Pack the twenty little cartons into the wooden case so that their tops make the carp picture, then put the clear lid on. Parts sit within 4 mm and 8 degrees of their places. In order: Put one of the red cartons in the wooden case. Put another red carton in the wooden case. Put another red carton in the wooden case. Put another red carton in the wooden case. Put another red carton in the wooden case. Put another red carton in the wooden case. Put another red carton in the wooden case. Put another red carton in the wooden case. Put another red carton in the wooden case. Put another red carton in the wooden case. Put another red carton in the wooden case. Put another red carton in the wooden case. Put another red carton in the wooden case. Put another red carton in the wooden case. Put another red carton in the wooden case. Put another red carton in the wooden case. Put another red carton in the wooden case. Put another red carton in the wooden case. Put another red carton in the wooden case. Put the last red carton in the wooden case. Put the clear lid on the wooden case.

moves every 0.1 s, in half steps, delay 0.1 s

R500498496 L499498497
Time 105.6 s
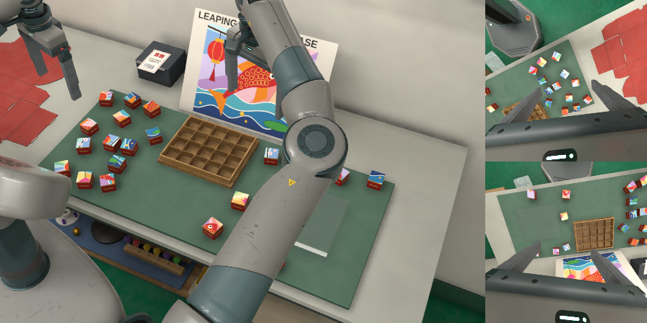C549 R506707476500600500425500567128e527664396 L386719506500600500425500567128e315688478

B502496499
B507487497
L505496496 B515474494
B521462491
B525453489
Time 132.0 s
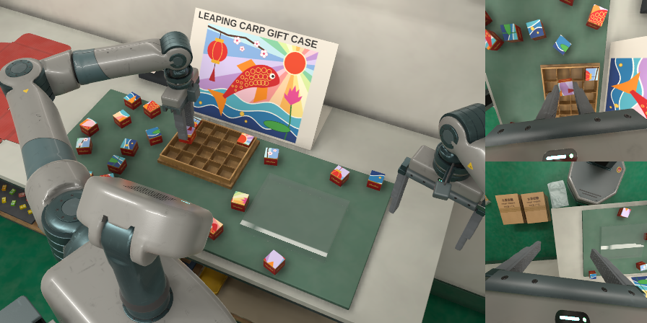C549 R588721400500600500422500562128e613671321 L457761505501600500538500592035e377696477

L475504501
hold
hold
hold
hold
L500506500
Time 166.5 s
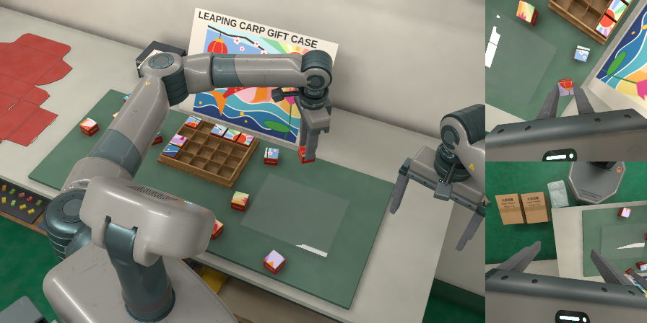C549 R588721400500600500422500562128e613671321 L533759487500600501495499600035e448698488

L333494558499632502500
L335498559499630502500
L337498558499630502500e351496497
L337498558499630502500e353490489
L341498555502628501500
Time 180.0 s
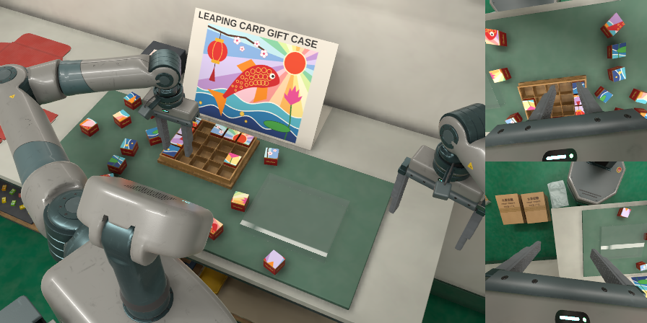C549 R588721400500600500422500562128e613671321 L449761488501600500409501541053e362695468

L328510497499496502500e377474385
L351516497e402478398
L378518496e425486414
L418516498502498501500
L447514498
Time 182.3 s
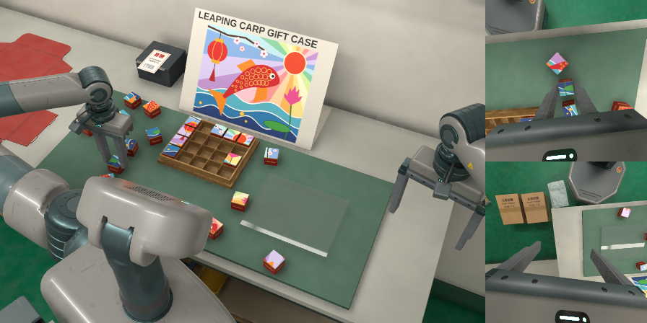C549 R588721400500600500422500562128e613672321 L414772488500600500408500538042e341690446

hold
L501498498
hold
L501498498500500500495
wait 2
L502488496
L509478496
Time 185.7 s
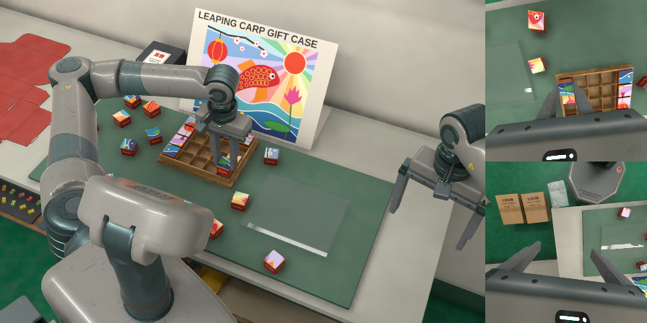C549 R588721400500600500422500562128e613671321 L487766478500600500410500543035e403702487

L501534498500500500514
L499520497500500500507
hold
hold
hold
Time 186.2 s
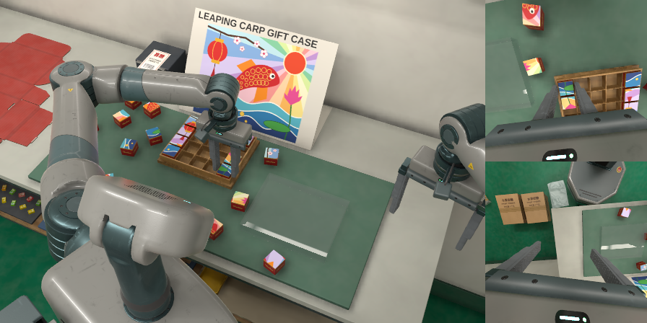C549 R588721400500600500422500562128e613671321 L487770478500600500410500543042e402704486

hold
L499490497
L501480498500498500503
L508468502
L517458506502496501503
L535458516502492501500e542484510
L552464525500486500500e554484512
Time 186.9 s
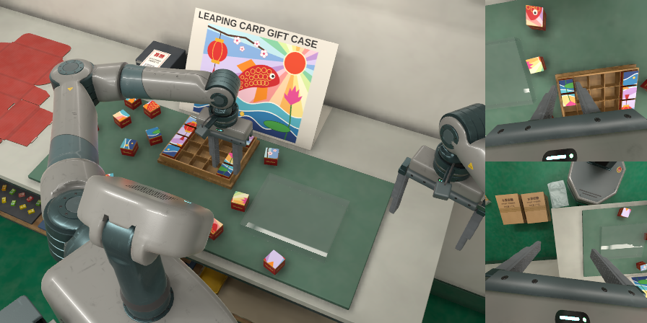C549 R588721400500600500422500562128e613671321 L489766479500600500409500542048e405702487

L577476538500480500500
L595488547500476500500
L604498551500474500500
L604506551503474499505
L592508545503476499500
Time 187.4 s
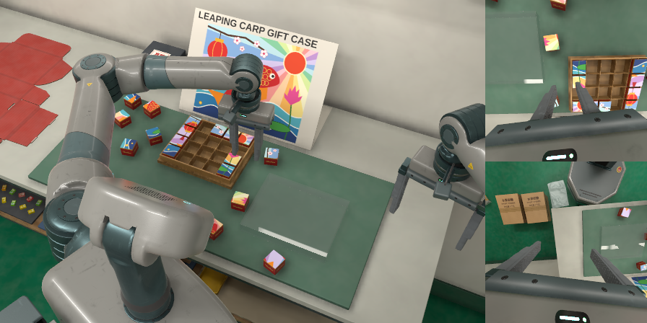C549 R588721400500600500422500562128e613671321 L505763488499600499404500528048e422702489

L576510537503480499500
L552510525503486499500
L532508517501492498505
L516506508501496498505
L507502504501498498497
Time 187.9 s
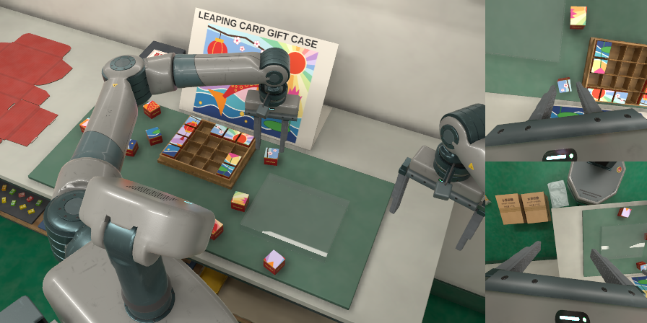C549 R588721400500600500422500562128e613671321 L517765494499600499402500517053e433703489

hold
hold
hold
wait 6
L497504496
L497512496
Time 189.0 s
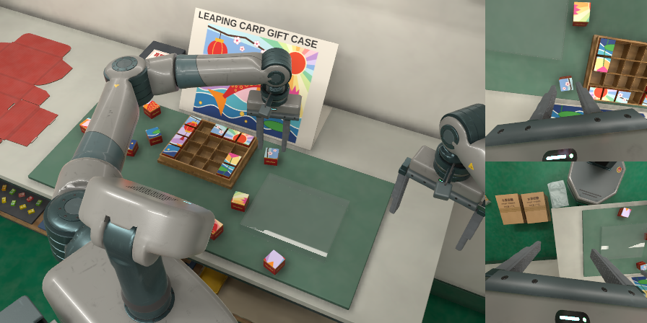C549 R588721400500600500422500562128e613671321 L518765494500600500401500517050e433703489

L497524496
L499532497500502500492
L499530497e505512498
L499524497e507504499
L499514497e503504499
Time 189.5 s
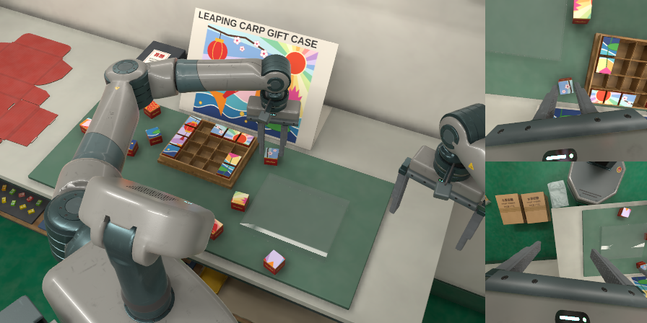C549 R588721400500600500422500562128e613671321 L518771494500600500402500518042e433705489

hold
hold
L499500497500500500490
hold
hold
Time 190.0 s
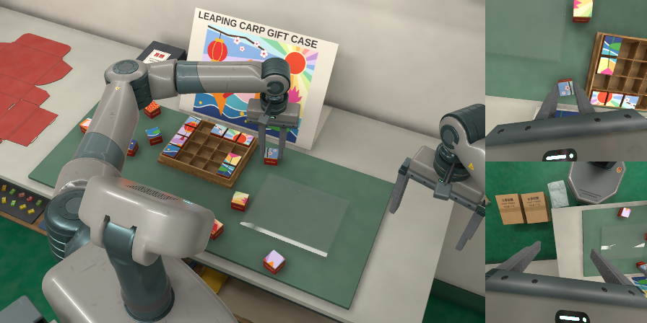C549 R588721400500600500422500562128e613671321 L518772494500600500402500518035e433706489

hold
hold
L499498497500500500495
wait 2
L498490499
L498480499
L497462501
L495450502500506500500
L482444509500520500500
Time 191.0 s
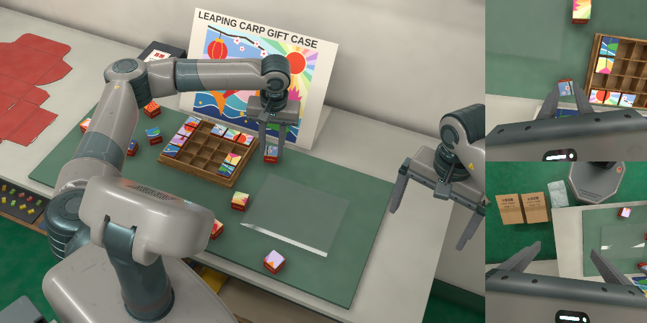C549 R588721400500600500422500562128e613671321 L517768494500600500402500518035e432704489

L467444517500540500500
L442454529500566500500
L423466541500588500500
L406478551500606500500e422484498
L396488557500618500500e411484494
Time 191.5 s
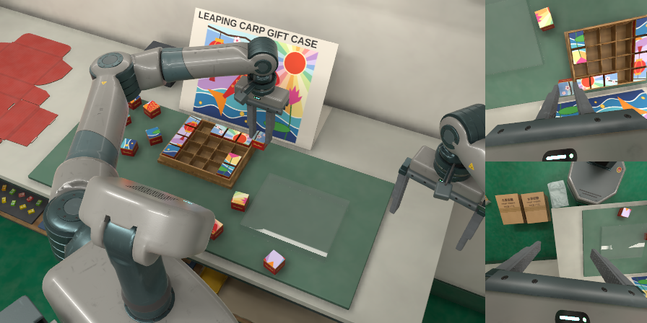C549 R588721400500600500422500562128e613671321 L507760500500600500419500559035e422700490

L391494559502624501500
L391498559502628501500
L391500559502628501500
L391504559502628501500
L401506552500616500500
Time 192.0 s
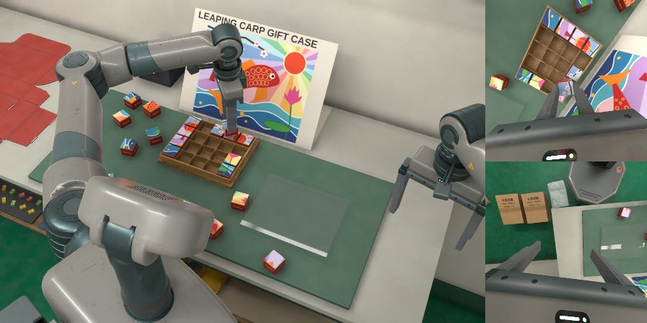C549 R588721400500600500422500562128e613671321 L485760513500600500492500600035e404699487

L414508544500600500500
L438506533502576501500
L459506522502550501500
L477502510502528501500
L489500503
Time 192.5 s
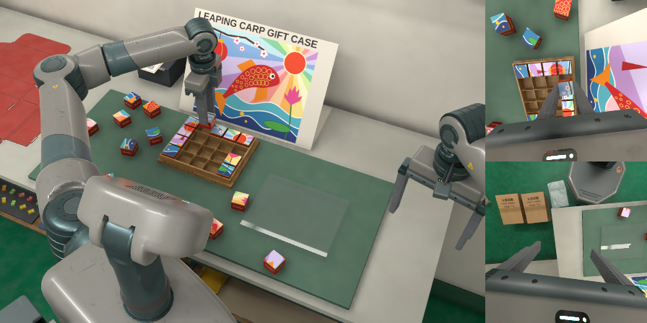C549 R588721400500600500422500562128e613671321 L473761520500600500541500591035e395699485

hold
hold
L499498497500502500500
hold
hold
L499498497
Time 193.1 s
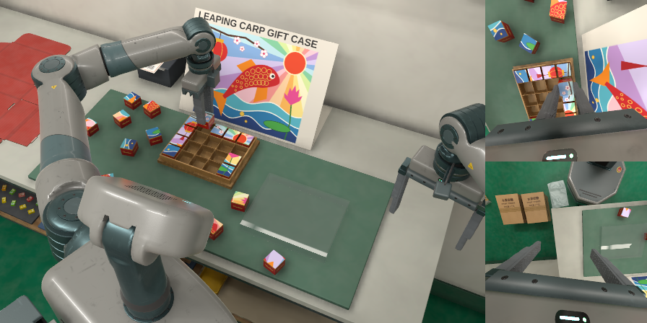C549 R588721400500600500422500562128e613671321 L473762520500600500543500590035e395699485

L499506497
L499516497
L499530497
L499540497e506510501
L499540497e506510501
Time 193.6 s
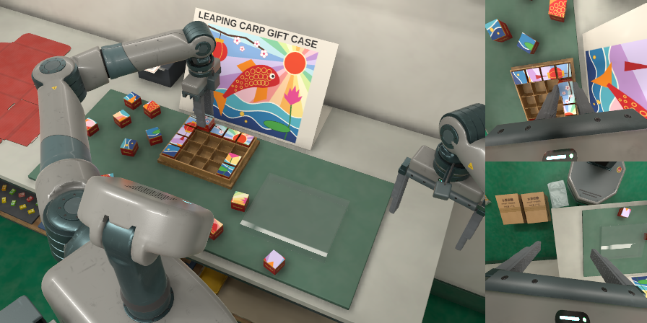C549 R588721400500600500422500562128e613671321 L472766520500600500543500590035e395700485

L499532497500500500514e504506502
Re499504502 L499520497501500498507
hold
hold
hold
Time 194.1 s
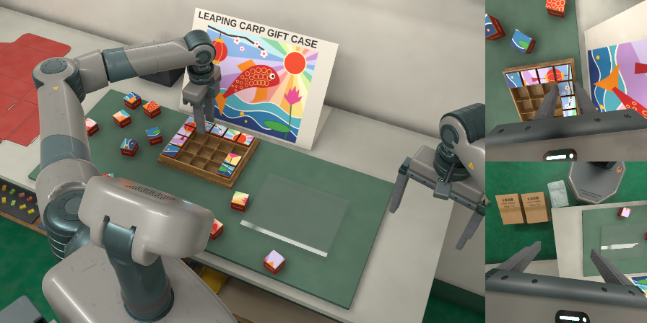C549 R588721400500600500422500562128e613671321 L472770520500600500543500590042e394700484

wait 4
L501496498
hold
hold
L502488496
L502476496500500500503
L505462487
L508452475500498500504
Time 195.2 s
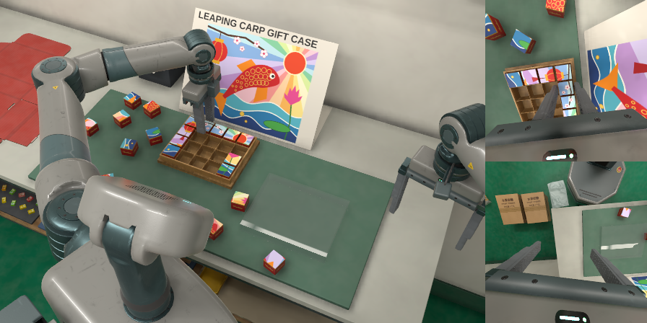C549 R588721400500600500422500562128e613671321 L473769520501600500543500590045e394699485

L516452452
L525458430502496501500
L536472399499496502500
L546484375499494502500
L553492358499494502500
